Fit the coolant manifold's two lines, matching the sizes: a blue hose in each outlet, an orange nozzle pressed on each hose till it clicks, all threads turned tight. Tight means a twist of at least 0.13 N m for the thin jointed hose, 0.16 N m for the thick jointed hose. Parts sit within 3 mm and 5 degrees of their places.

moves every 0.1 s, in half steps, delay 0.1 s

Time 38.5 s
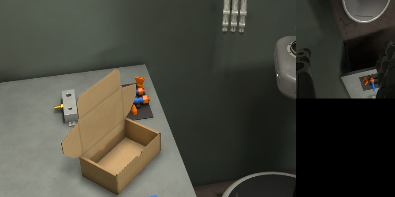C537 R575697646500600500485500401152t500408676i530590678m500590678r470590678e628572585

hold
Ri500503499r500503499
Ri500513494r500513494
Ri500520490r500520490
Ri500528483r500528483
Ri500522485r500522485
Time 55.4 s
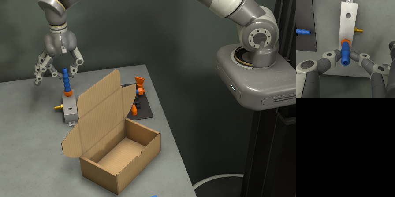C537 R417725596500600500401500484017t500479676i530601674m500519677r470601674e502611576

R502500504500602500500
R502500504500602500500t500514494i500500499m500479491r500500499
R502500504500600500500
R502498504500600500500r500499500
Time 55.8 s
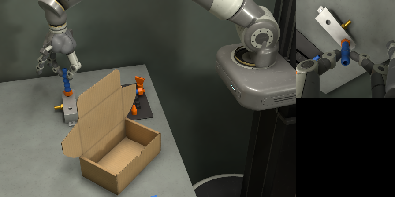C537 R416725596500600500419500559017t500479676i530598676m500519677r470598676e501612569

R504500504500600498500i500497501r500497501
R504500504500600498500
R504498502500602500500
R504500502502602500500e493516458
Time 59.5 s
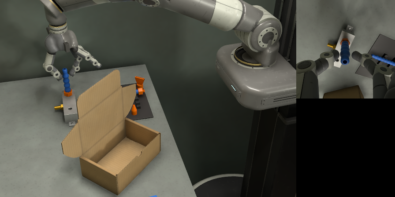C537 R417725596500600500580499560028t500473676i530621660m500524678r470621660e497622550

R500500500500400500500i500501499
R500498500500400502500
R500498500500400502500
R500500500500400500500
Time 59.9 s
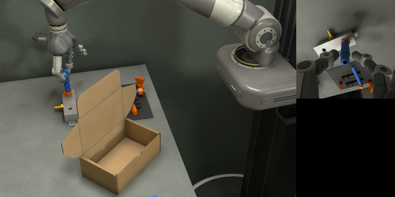C537 R417725596500600500514500599028t500473676i530624658m500524678r470624657e499616558

R500500500500400500500
R500500500500400500500
R500498500500400500500
R498498500500400500500
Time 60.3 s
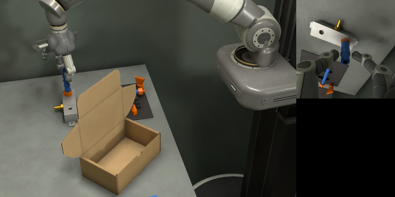C537 R417725596500600500439500580028t500473676i530624657m500524678r470624657e500613565

R500500500500402498500
R500500500500400498500
R500500500498400500500
R500500500498400500500
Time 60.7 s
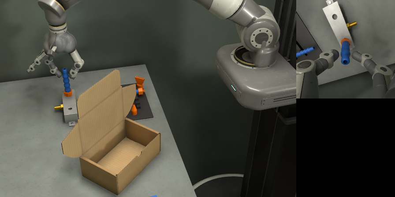C537 R416725596500600500401500513028t500473676i530624657m500524678r470624657e501611573

R502500500500400500500
R500500498500400500500
R500500498500400500500
R502500500500400500500
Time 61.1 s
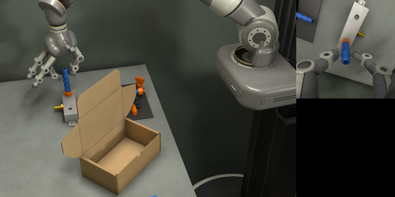C537 R416725596500600500421500439028t500473676i530624657m500524678r470624657e503610580

R502500500500400500500
R500500500500400500500
R500500500500400500500
R502500500500400500500
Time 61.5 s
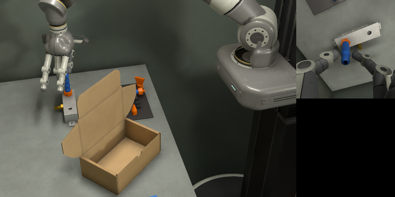C537 R417725596500600500487500401028t500473676i530624657m500524678r470624657e504610586

R502500500500400500500t500503500m500497500e503504520
R500500500500400500500t500505500m500496500
R500500500500404500500m500496500
R500500500498440500500t500505500m500496500
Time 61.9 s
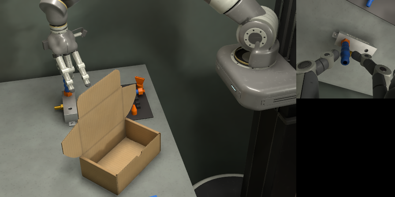C537 R417725596500600500561500421025t500475676i530624657m500523678r470624657e505611592

Rt500499500m500496500
Rt500502499m500497499
R500500500500508500500t500508497i500496504m500489496r500496504
R500500500500544500500t500515495i500493506m500482492r500493506
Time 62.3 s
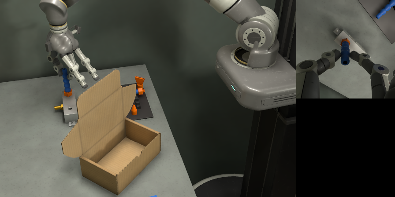C537 R417725596500600499580500440020t500476676i530624657m500519678r470624657e505611594

R500500500500586500500t500516494i500493506m500479491r500493506
R500498500502602500500i500492506m500479491r500492506
R500498500500604498500i500492506r500492506
R500498500500606500500i500492506r500492506
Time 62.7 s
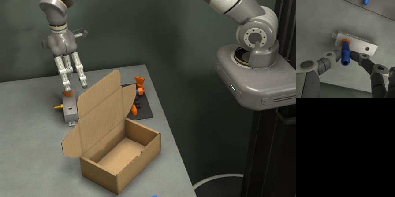C537 R417725596500600500537500407016t500479675i530617664m500518677r470617663e505611590

R500498500500606500500i500492505r500492505
R500498500500604500500i500492505m500478491r500492505
R500498500500604500500i500494504r500492505
R500498502502604500500i500493504r500492505
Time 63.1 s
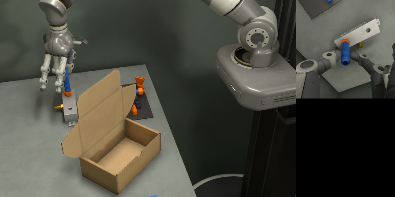C537 R417725596500600499457499410016t500479675i530607670m500518677r470607670e503610583

R500498502502606500500i500495503r500493504
R500498502500606500500i500498501
R500498502500604500500i500498501
R500498502500604500500
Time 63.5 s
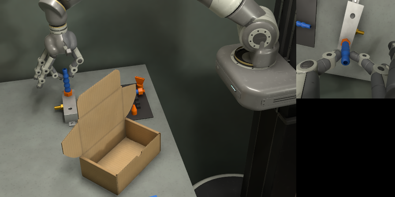C537 R417725596500600500405500470016t500479675i530601674m500518677r470599675e502611576

R500498502500606500500
R502498502500604500500
R502498502500604500500
R502498502500606498500
